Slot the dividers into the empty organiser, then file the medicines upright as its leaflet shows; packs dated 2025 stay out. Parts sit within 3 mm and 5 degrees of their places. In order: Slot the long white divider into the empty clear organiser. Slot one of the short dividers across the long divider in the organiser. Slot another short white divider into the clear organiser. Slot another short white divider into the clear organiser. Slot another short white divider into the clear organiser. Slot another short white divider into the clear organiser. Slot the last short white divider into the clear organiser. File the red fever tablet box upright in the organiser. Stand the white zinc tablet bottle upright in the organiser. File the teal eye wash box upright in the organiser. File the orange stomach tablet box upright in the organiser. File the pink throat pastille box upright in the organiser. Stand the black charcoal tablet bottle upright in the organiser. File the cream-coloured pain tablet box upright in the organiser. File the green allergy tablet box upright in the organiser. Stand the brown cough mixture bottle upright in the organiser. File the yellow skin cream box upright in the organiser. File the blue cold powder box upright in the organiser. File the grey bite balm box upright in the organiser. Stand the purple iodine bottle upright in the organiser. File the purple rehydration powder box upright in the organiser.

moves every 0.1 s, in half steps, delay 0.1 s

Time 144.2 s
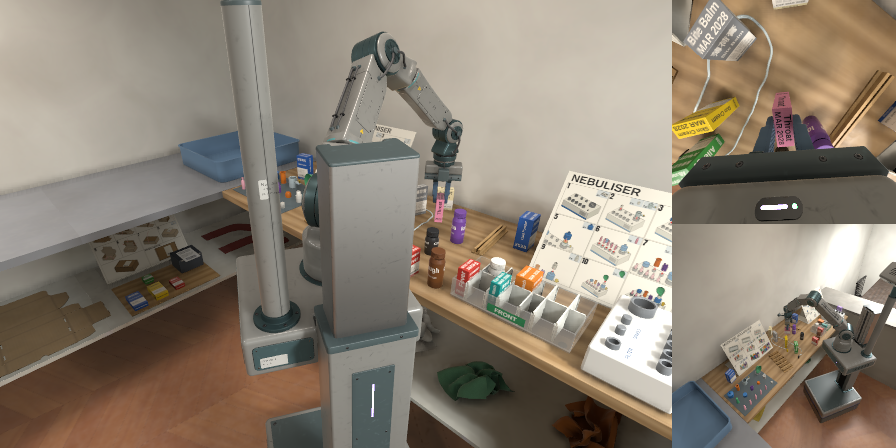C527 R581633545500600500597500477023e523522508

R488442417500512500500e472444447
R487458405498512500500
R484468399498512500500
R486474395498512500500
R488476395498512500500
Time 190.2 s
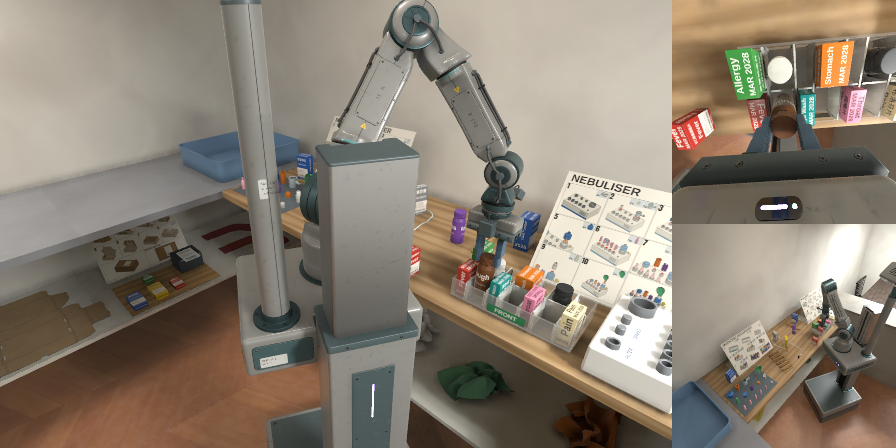C527 R588635453500600499570499428035e538507477

R498510500
hold
R500506500500500502500
hold
hold
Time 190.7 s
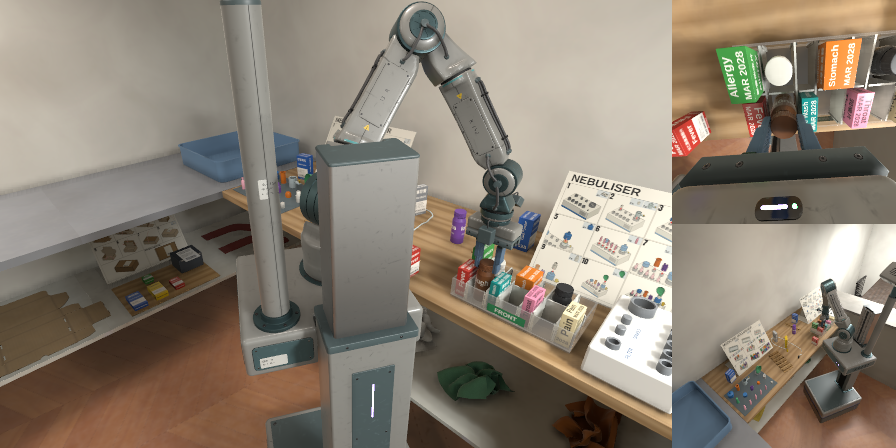C527 R588638453500600500570500428035e541509477

R498504500
R498502500500500500512
hold
hold
hold
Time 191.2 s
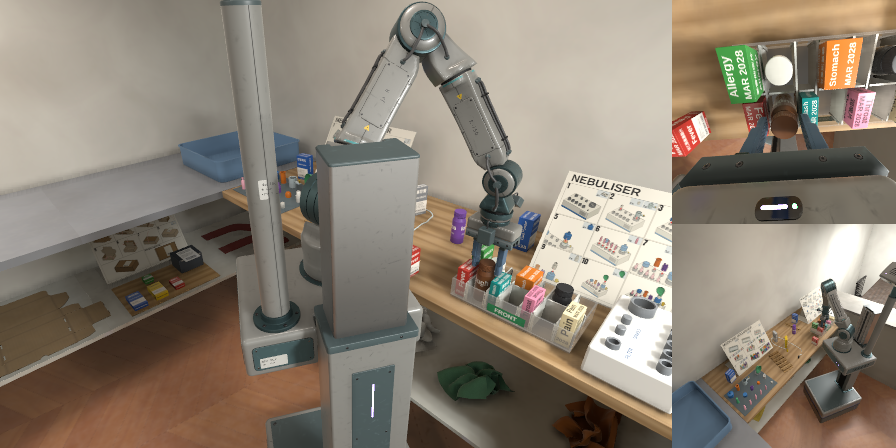C527 R588638453500600500570500428047e541509477

R500496500
R500486500
R500472502
R495458511500502500500
R491452523500508500500
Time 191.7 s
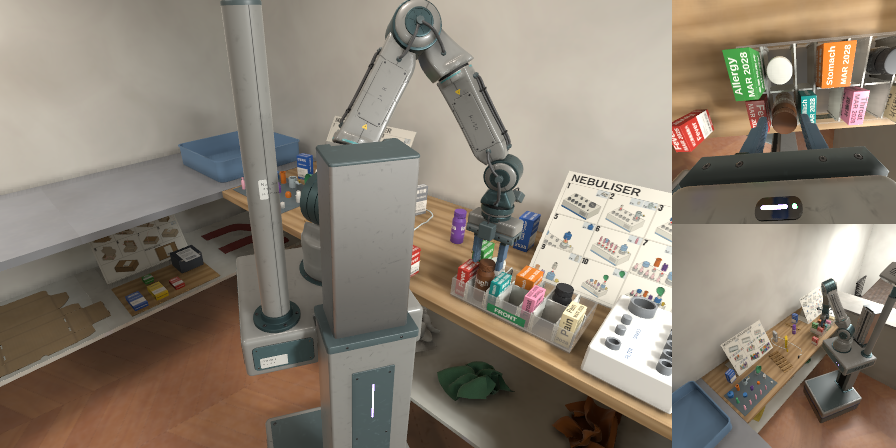C527 R588634453500600500569500428047e538507476

R480460551500514500500
R471474578500520502500
R462486593500522502500e440498539
R461494599500522500497
R461498599500524500500
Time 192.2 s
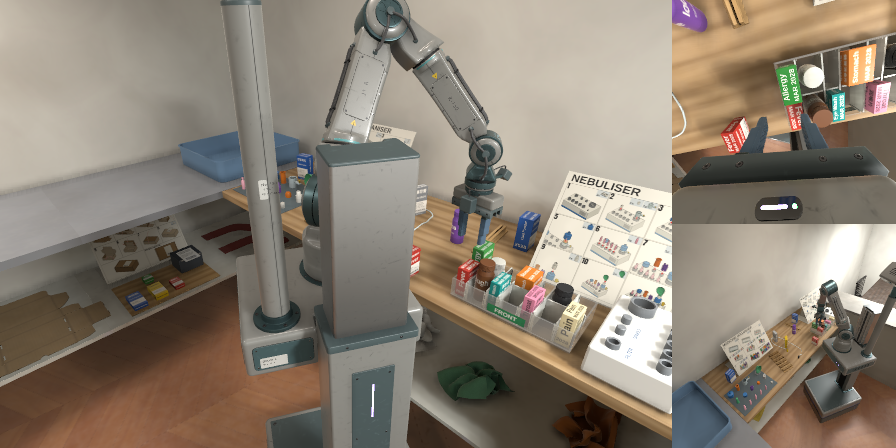C527 R580626471499600500557500418046e523503481

R461498599500524500500
R461498599500524500500
R461498599502522500500
R461498599502522500500e448518540
R461500599500524500500e447524542
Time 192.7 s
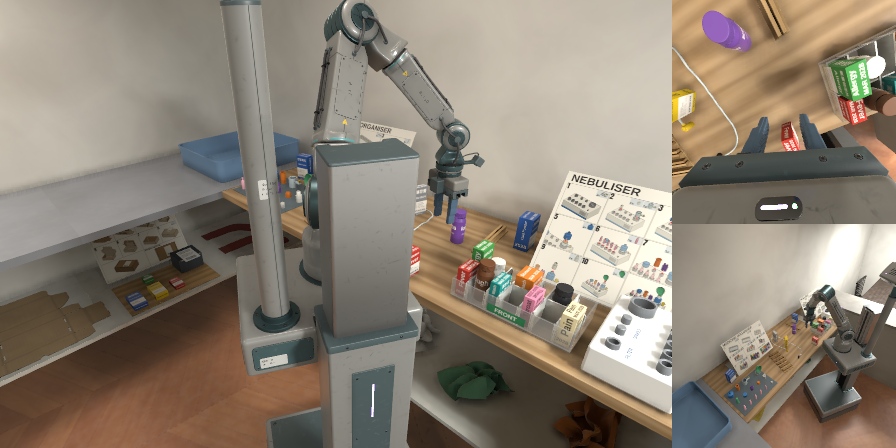C527 R570625498500600500538500407044e508505491

R461500601500524500500e448526538
R461498599502524500500e452526536
R461498597502522500500e454528536
R461498599502522500500e456530533
R461498599502524500500e459534533
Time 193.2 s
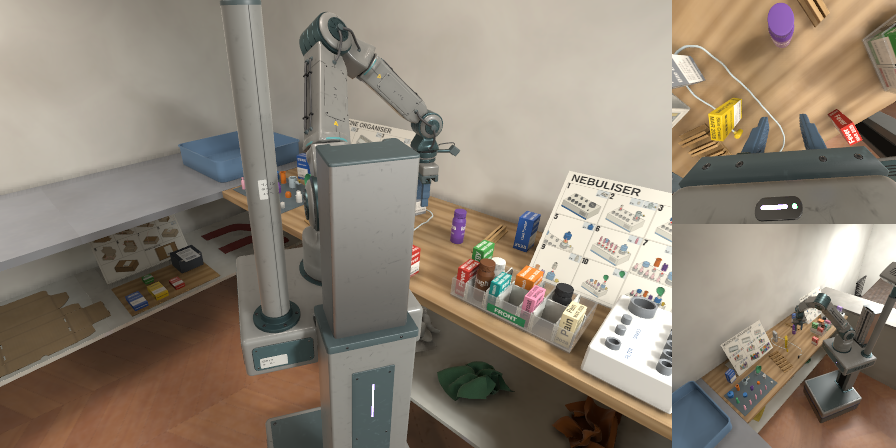C527 R559625525500600499516499401044e493512502

R461498599500524502500e461536533
R463500595500522502500e467538532
R468500586502520500500e471534528
R475496561502514500500
R484492538502508500500
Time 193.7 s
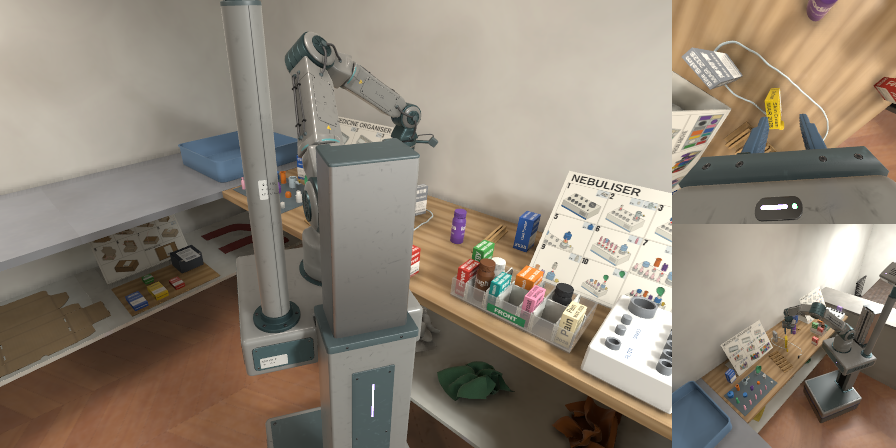C527 R549624550500600500496500400044e483522511

R494496519
R499502506500502500500
R500504500
R500504500
hold
